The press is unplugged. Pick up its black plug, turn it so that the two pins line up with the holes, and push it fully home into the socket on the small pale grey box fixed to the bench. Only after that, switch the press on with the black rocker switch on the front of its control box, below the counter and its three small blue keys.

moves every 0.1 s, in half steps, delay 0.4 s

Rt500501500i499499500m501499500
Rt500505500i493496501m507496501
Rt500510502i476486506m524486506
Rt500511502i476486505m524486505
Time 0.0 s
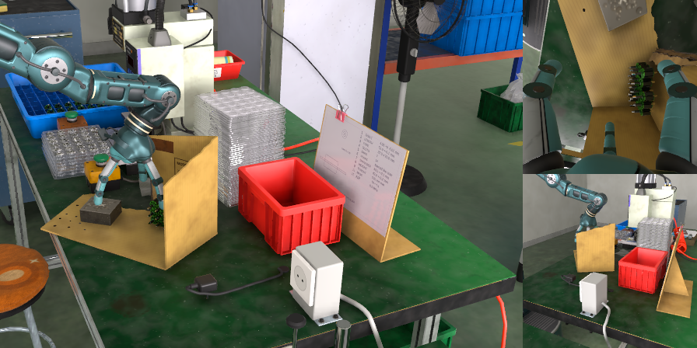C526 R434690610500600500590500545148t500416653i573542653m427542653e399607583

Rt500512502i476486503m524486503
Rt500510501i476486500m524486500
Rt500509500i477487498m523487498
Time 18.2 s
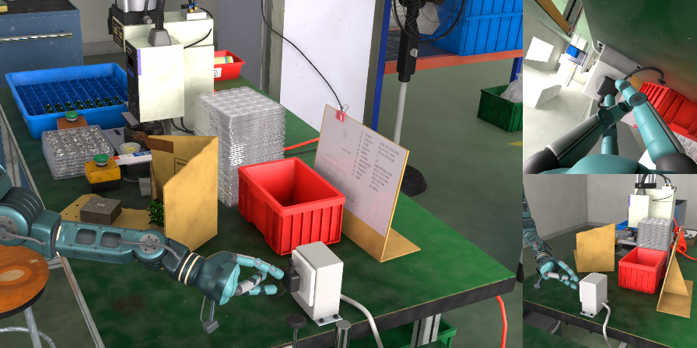C526 R512700539587534535462500593029t500532638i516509661m484509661e390667540

Rt500477513i504503479m495503478
Rt500489504i504502494m497502494
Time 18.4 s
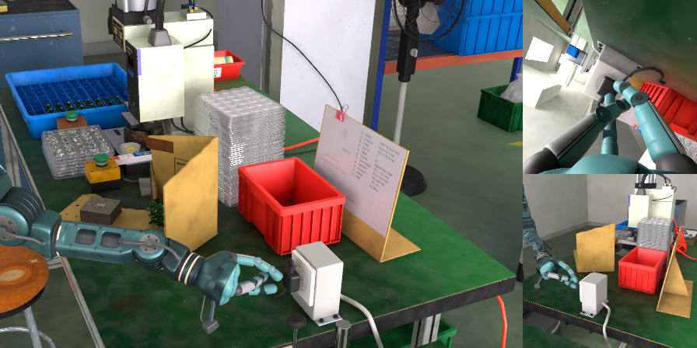C526 R512700539587535535462500593019t500527641i512507658m489506656e390667540

Ri502501496m498501497
hold
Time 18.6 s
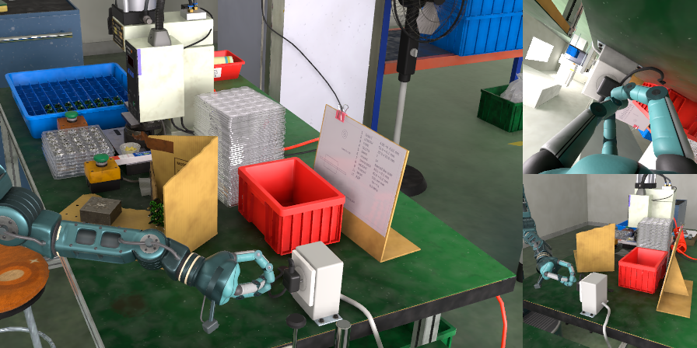C526 R512700539587535535462500593018t500524640i512507634m488507636e390667540

R510500502
R518502507
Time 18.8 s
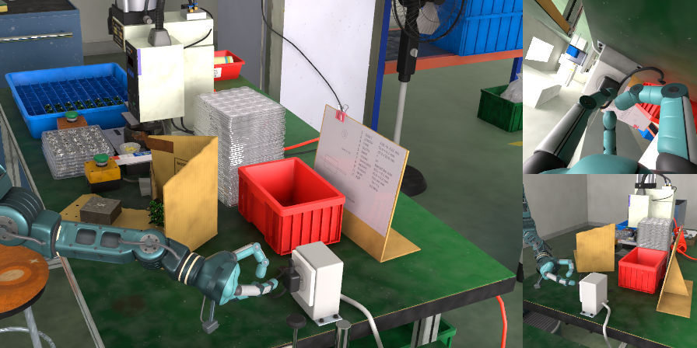C526 R512700539587535535462500593008t500502653i515509617m485509616e390667540

R521502508
R519504509
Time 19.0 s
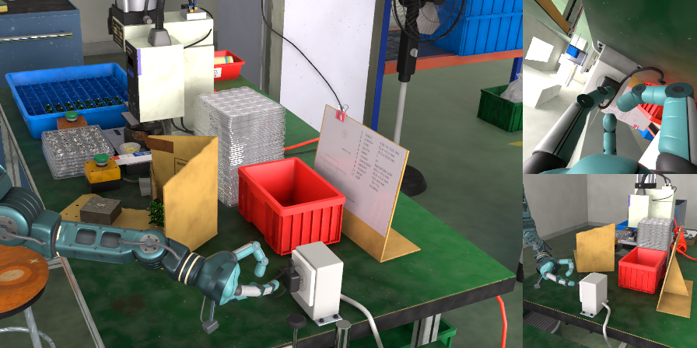C526 R512700539587535535462500593010t500500652i517510615m483510615e390667540

R517500508
R515500509
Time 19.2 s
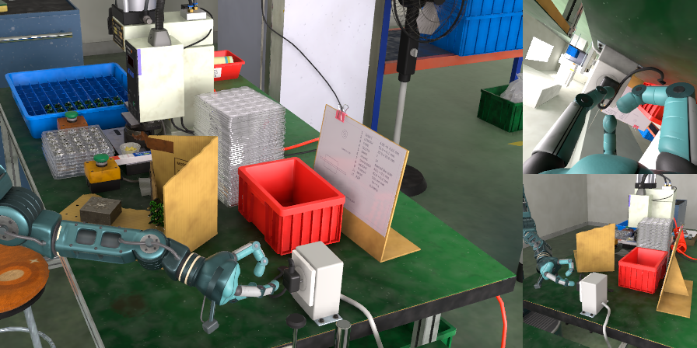C526 R512700539587535535462500593010t500500652i517510613m483510613e391667540

R517498510
R522498510t500498502
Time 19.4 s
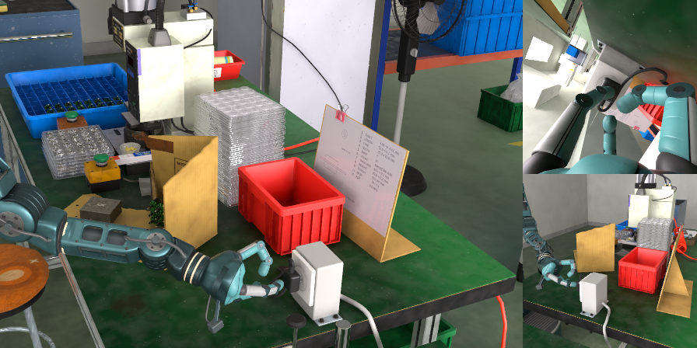C526 R514700540587534535462500593010t500500652i517510613m483510613e394665540

R525496513
R527496516
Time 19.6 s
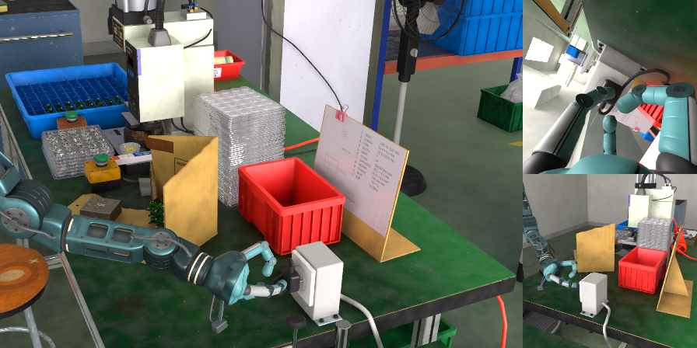C526 R516701541587535535462500593011t500501651i517510613m483510613e396663540

R529494522t500492505
R530494528t500491506
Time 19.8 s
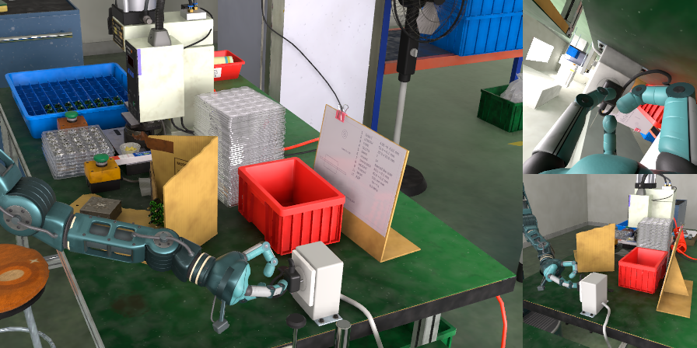C526 R517701541587535535463500593012t500503650i517510613m483510613e397661540

R526492530t500489508
R521494528t500487509
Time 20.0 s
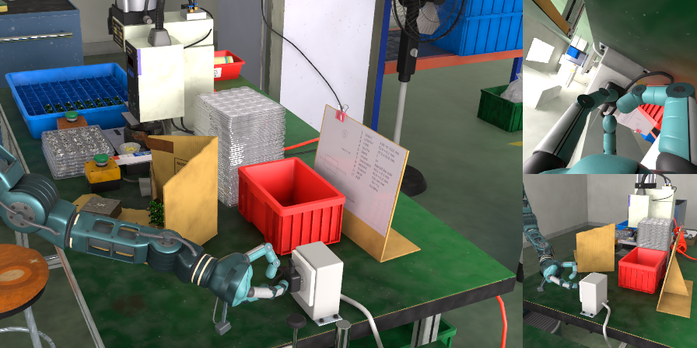C526 R518701540587535535463500593014t500507648i517510613m483510613e399659540

Rt500485510
Rt500484511
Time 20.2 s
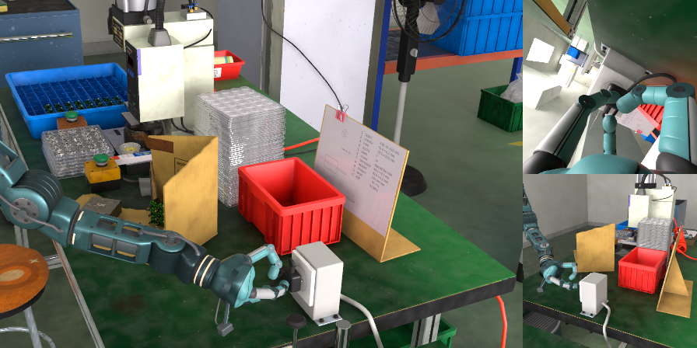C526 R519701539587535535463500593016t500510645i517510613m483510613e402657540

Rt500482512
Rt500481512
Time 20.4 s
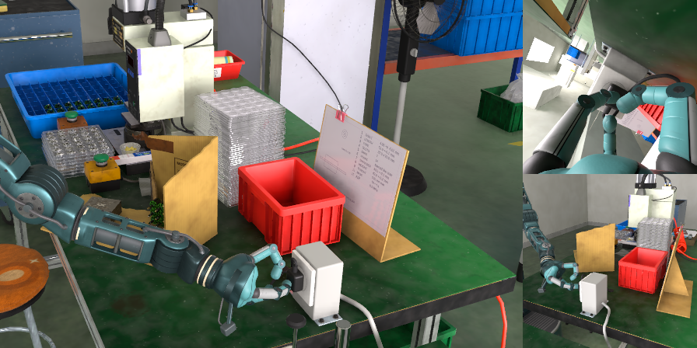C526 R520701540587535535463500593016t500509645i517510613m483510613e404655540

R518494525t500479513
R504496509t500477513
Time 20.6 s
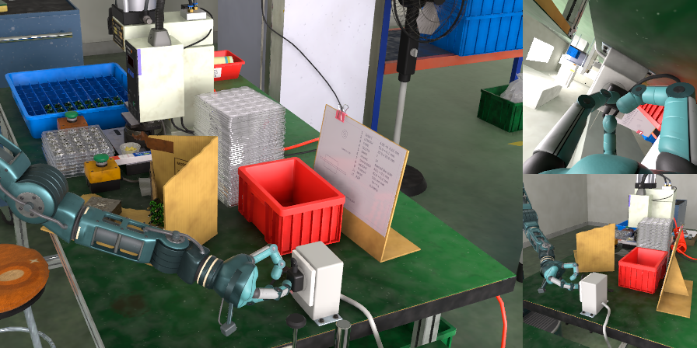C526 R520701540587535535463500593016t500509645i517510613m483510613e404655540

R488496492t500476514
R477472482499506494500t500475512
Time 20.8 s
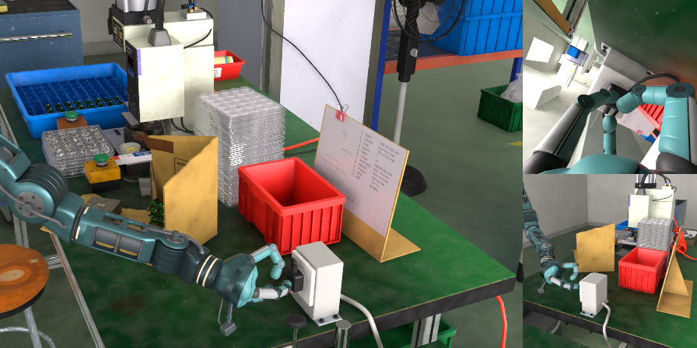C526 R520701540587535535463500593015t500508646i517510613m483510613e404655540

R472436477501514487500t500478509
R461406480509520481500t500498501
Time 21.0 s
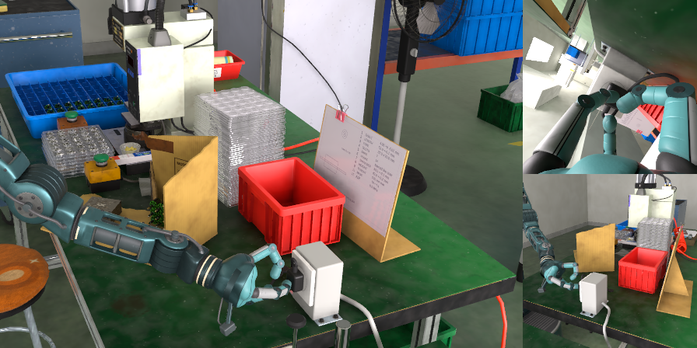C526 R520701540587535535463500593015t500508647i517510613m483510613e404655540

R443392490525528478500t500514494
R429392503542534477500t500517492
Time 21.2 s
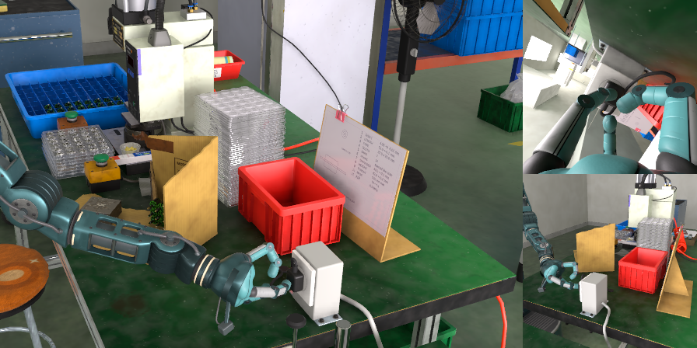C526 R518701540587534536461500592010t500501652i517510613m483510613e400659540

R420400518556536478500t500513494
R413412530565532478500t500506497
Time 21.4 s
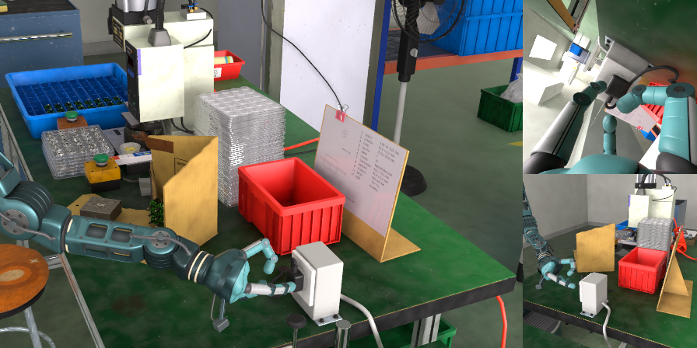C526 R516695538589531533465501594021t500483660i517510613m483510613e393665540

R404424540573526481500
R398438552575518482500
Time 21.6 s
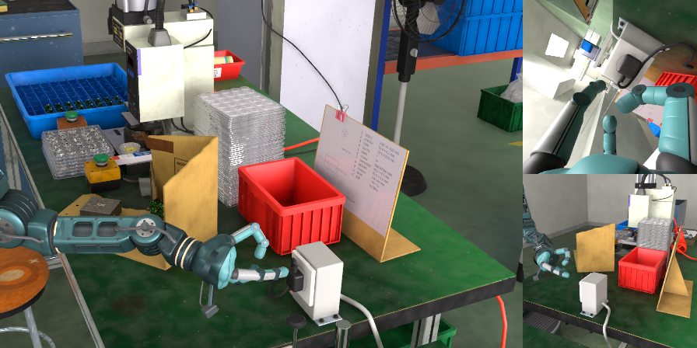C526 R511684536594522526474496597018t500487659i517510613m483510613e386670541

R393452560577510486500
R392464567578504488500
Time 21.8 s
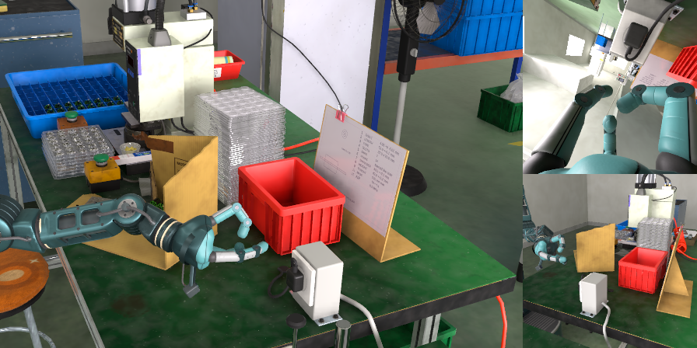C526 R503673537598510517486480597011t500498654i517510613m483510613e378674544

R393474574575500491500
R394484577566494495500
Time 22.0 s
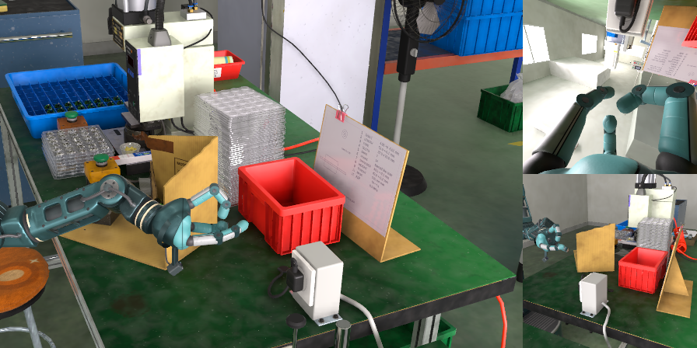C526 R493665541600500508493457590010t500500653i517510613m483510613e371677546

R398492580555490500500
R399496584541488504500
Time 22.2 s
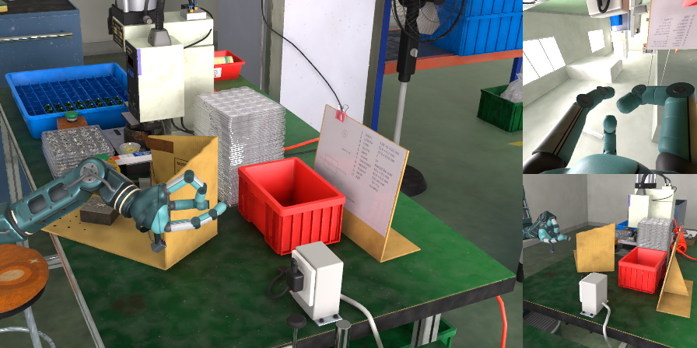C526 R482659547600494503494435576010t500500653i517510613m483510613e364680548

R402500589525486507500
R405506592512484508500
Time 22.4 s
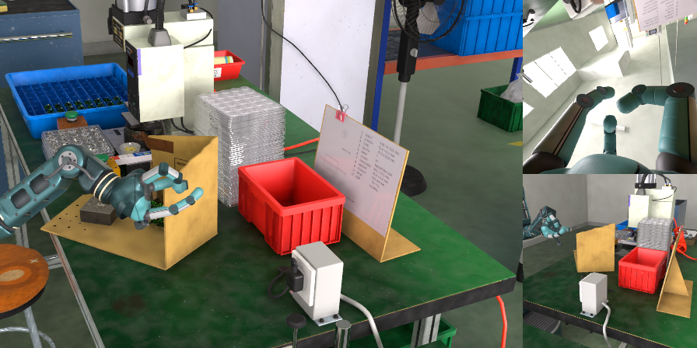C526 R471656554599490500491418556010t500500653i517510613m483510613e357681548

R410508592505482511500
R413510595504480514500
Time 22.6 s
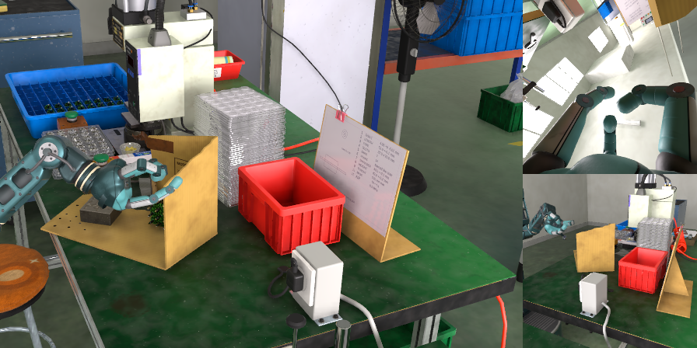C526 R460655562599489501490408538010t500500653i517510613m483510613e350682548

R417514598503476516500
R421516603504476518500
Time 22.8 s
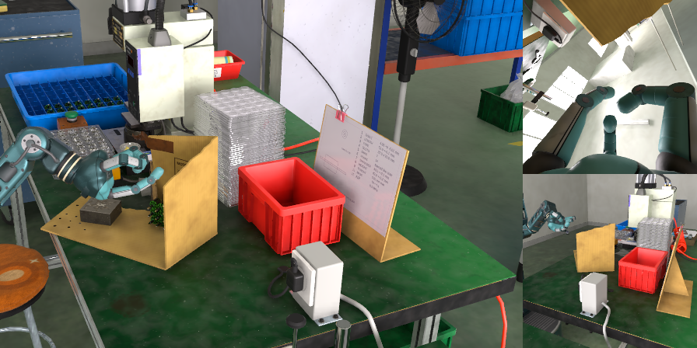C526 R450655571600491505490405528010t500500653i517510613m483510613e345683547

R424516606504476520500
R428516609504474520500
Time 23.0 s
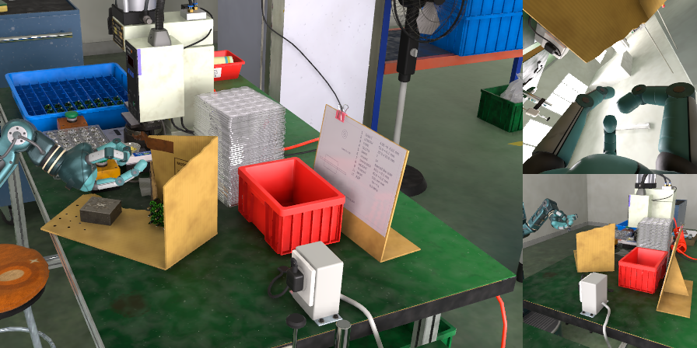C526 R440656581599495510492404526010t500500653i517510613m483510613e343683546

R431516611504474520500
R436516613502474519500
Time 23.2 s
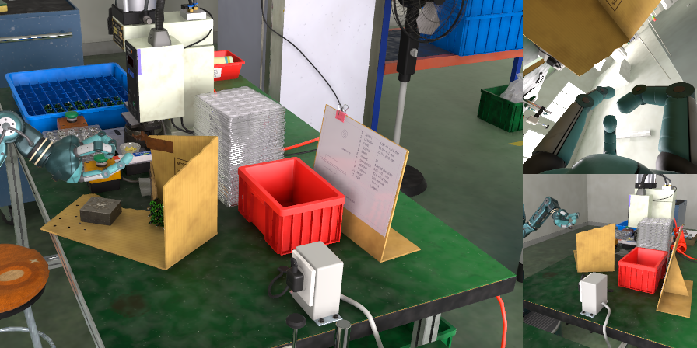C526 R432658591598500518496403524010t500500653i517510613m483510613e342683546

R443516617502474519500
R450516619502474519500
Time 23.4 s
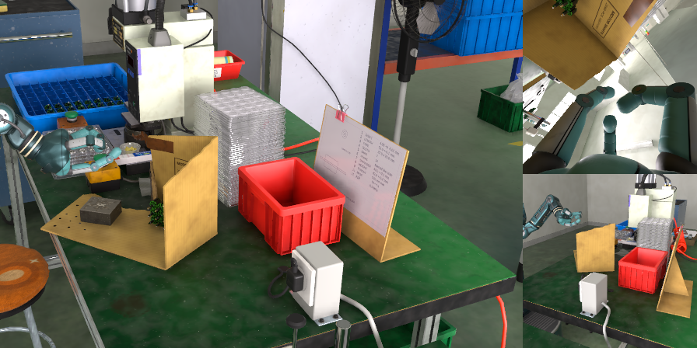C526 R424659602596506526501403522010t500500653i517510613m483510613e344683549

R455514621502476519500
R463514624502478519500
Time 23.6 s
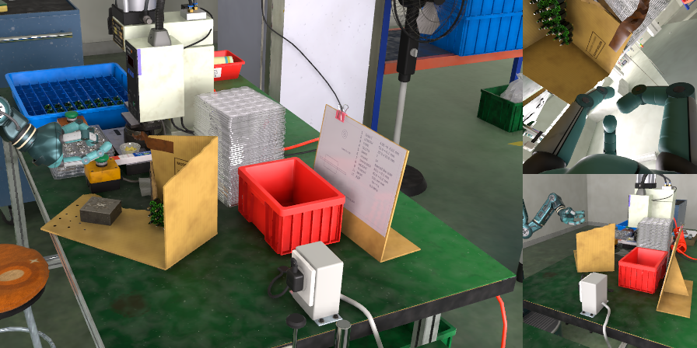C526 R416661613593513535505402521010t500500653i517510613m483510613e345682553

R470510625501480517500
R478508628502480514500
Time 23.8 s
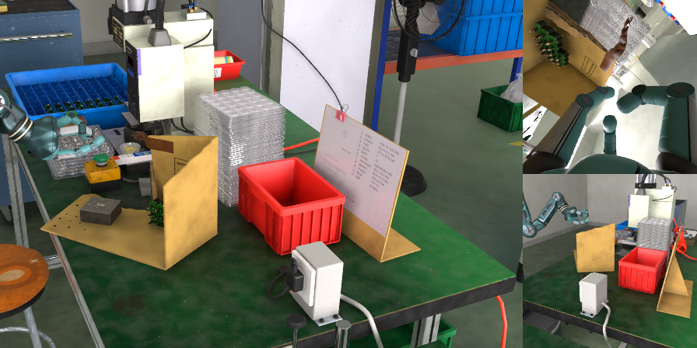C526 R410663625589518543510403521010t500500653i517510613m483510613e346681560

R487504628501482513500
R496502629500484511500
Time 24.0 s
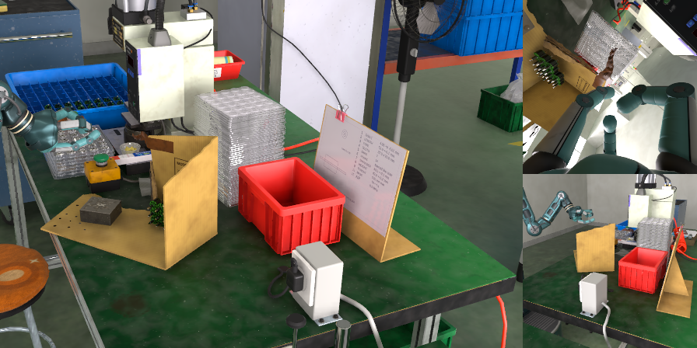C526 R405665638583524550514403522010t500500653i517510613m483510613e347680567

R504498623502486510500
R513494613503488507500
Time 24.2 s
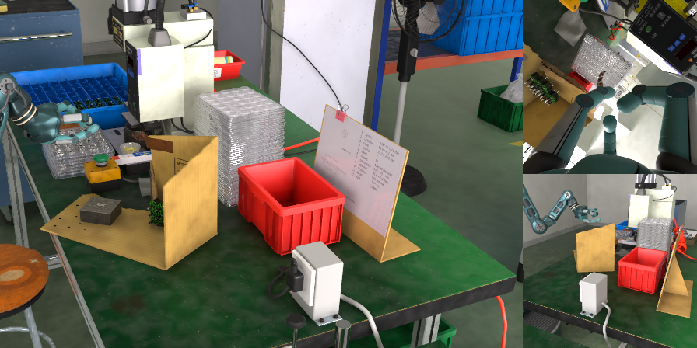C526 R402666651578528556519404522010t500500653i517510613m483510613e348677575

R519492597502490505500
R520490581
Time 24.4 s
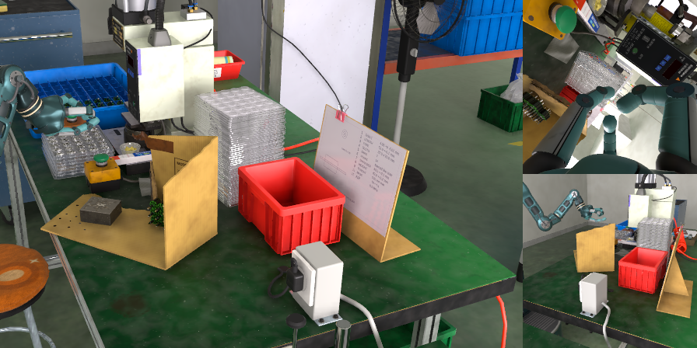C526 R400667665573531560522405523010t500500653i517510613m483510613e350673583

R520490565501496502500
R517492547500496500500
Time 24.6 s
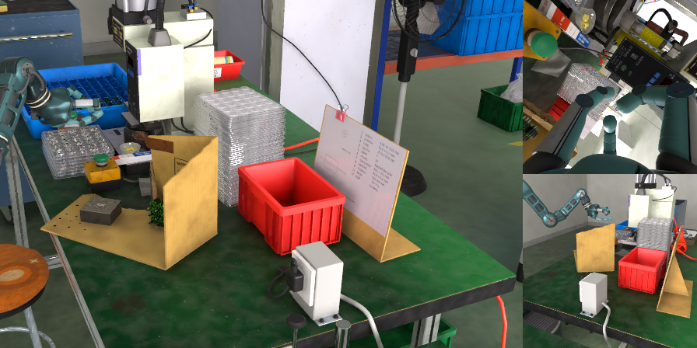C526 R400667678569534564524406524010t500500653i517510613m483510613e352667592

R511496524
hold
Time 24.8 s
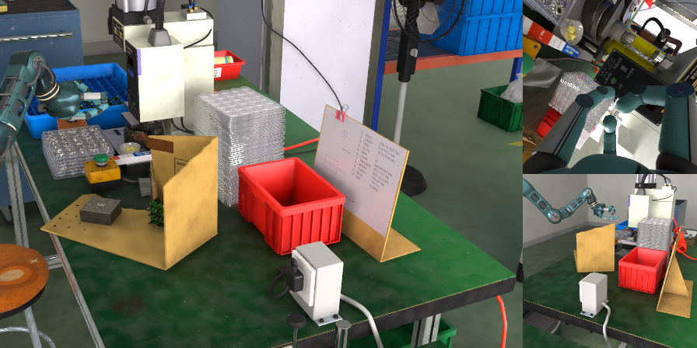C526 R402666688566534566525406524010t500500653i517510613m483510613e354662598

hold
hold
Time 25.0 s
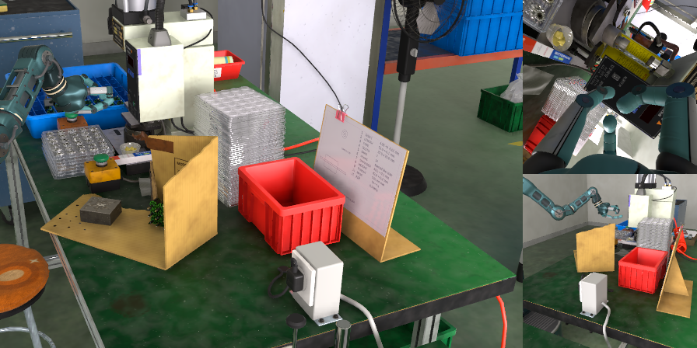C526 R403665695565535567525406524010t500500653i517510613m483510613e356657603

hold
hold
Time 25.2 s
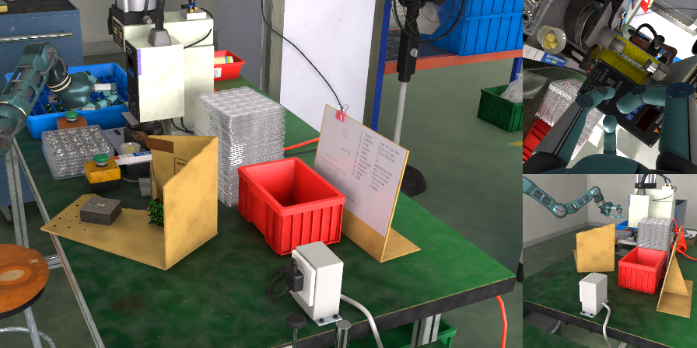C526 R405665699565535568525406524010t500500653i517510613m483510613e356655605

R509508516503500497500
R518514531504500494500
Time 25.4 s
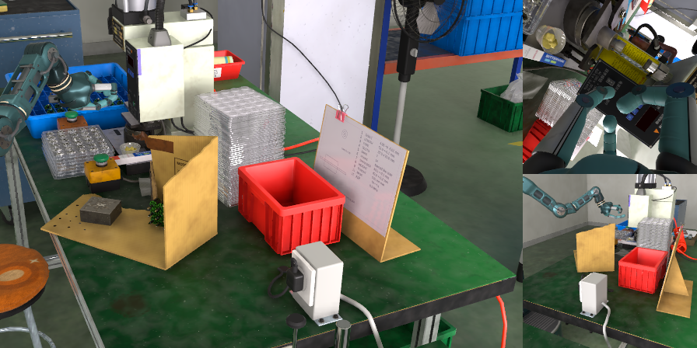C526 R405665699565535568525406524010t500500653i517510613m483510613e357655605

R525512533
R528506523501498497500
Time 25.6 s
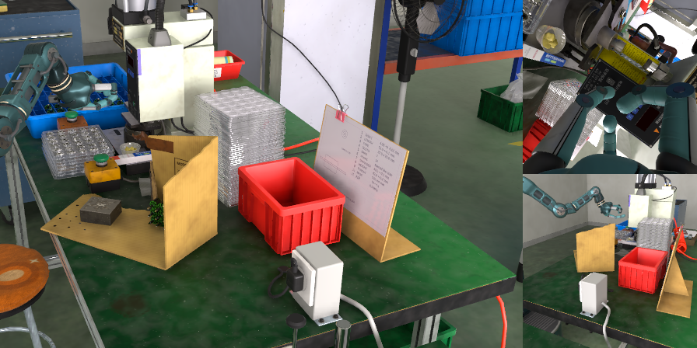C526 R405665699565535568525406524010t500500653i517510613m483510613e357655605

R525502513502498499500
R518502507
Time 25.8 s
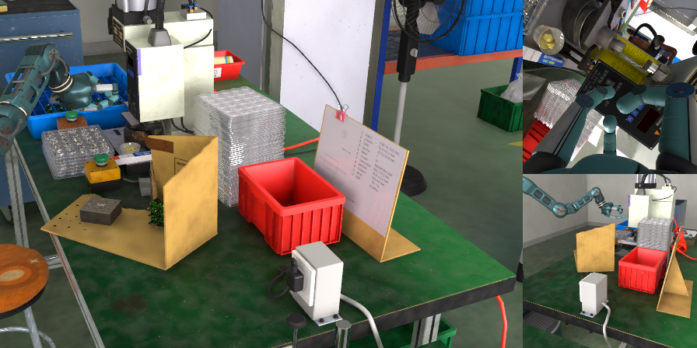C526 R406666701565533568523406523010t500500653i517510613m483510613e357654605

R516498506
R519498509
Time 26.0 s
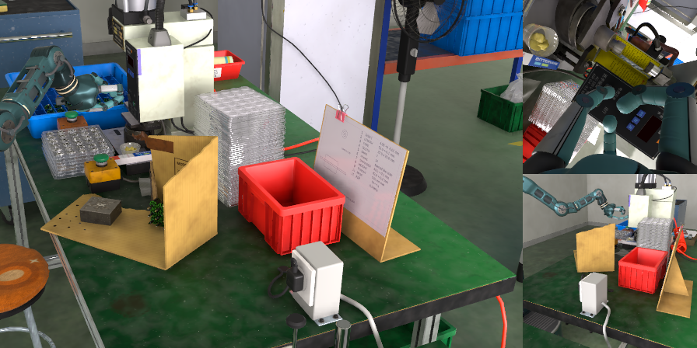C526 R409667704566532568522405523010t500500653i517510613m483510613e358652607

hold
Rt500498501
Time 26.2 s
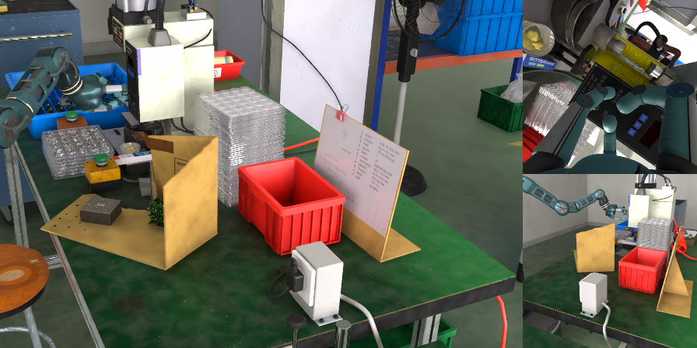C526 R410667705565531569522405523010t500501652i517510613m483510613e359651608

Rt500497502
hold
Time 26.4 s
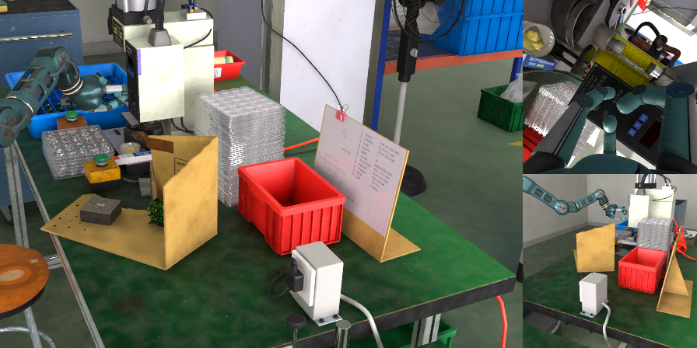C526 R410667705565532569522405523010t500501652i517510613m483510613e359650608

Rt500496503
hold
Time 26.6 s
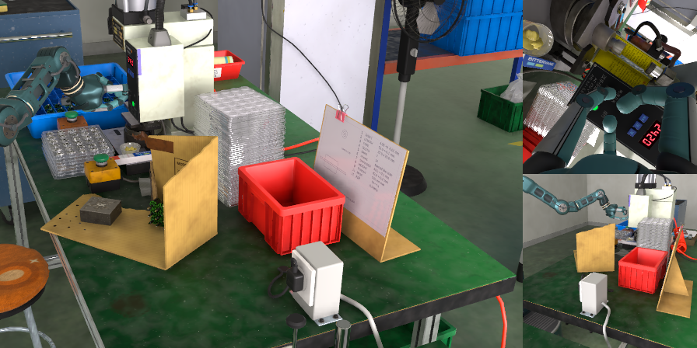C526 R411667705565532569522405523011t500502651i517510613m483510613e360650609

R513500505t500495503
R498498496t500495503
R477496484t500495503
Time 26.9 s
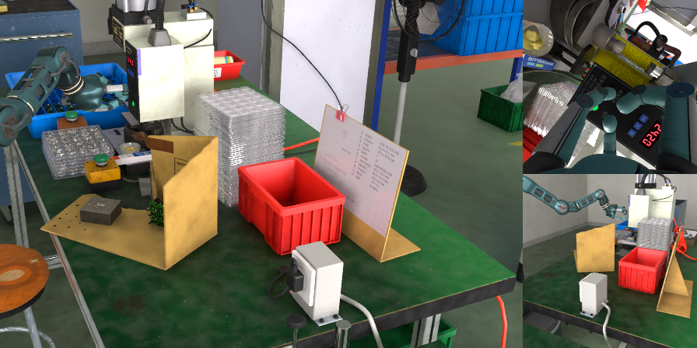C526 R411667705565531569522405523011t500502651i517510613m483510613e360650609

R453488468t500497502
R437474456t500502499
R436468454
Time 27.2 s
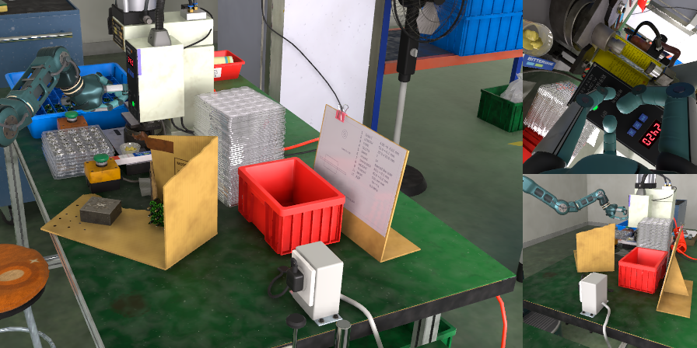C526 R411667705565531569522405522010t500501652i517510613m483510613e360650608

R447474460t500503498
R470486476
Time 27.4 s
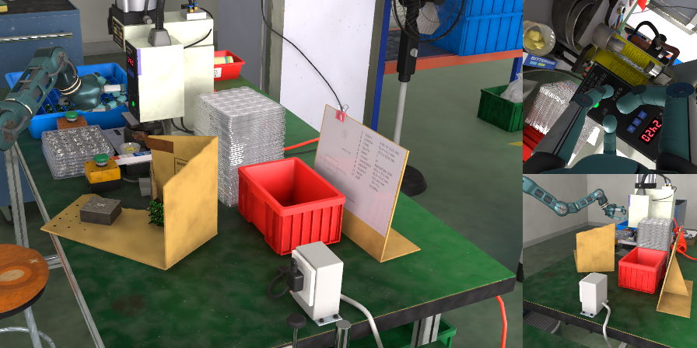C526 R409667703565531569522405522012t500497654i517510613m483510613e359652607

R492496492
hold
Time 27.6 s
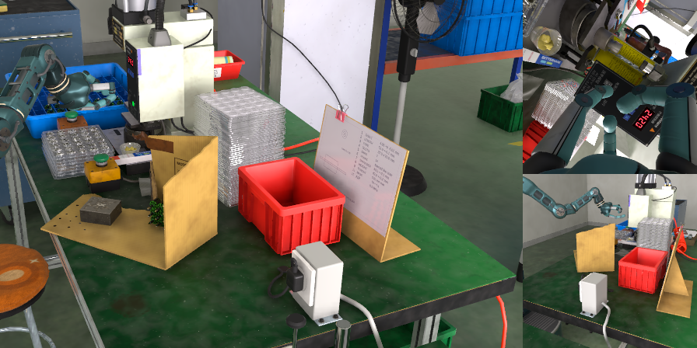C526 R402663698565531569522405522011t500498654i517510613m483510613e355656605

R502500499
Rm500500501
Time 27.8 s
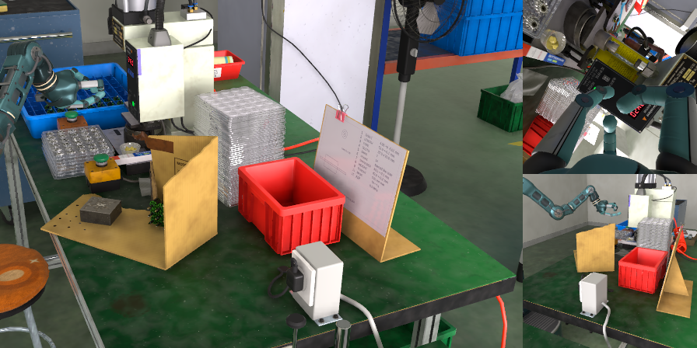C526 R396661694565531569522405522010t500500653i517510613m483510613e352658603

Rt500488504i503502511m497502511
Rt500460509i518510532m482510532
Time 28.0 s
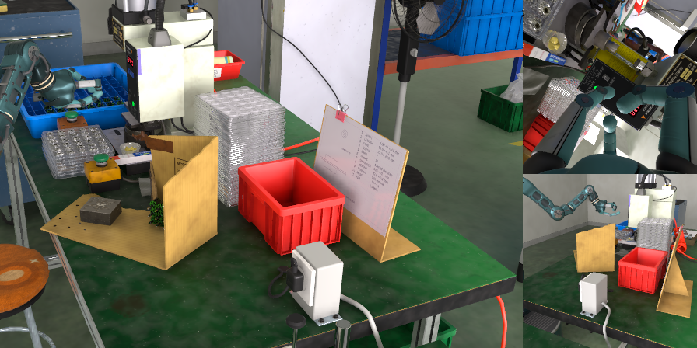C526 R396661694565531569522405522010t500500652i517510613m483510613e352659602

Rt500434505i541524539m459524539
Rt500437499i550529528m450529528
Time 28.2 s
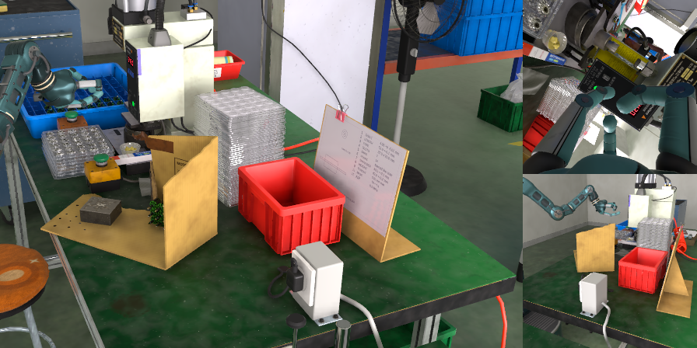C526 R396661694565531569522405522010t500500652i517510613m483510613e352659602

Rt500452491i537521510m464521510
Ri521512499m479512499
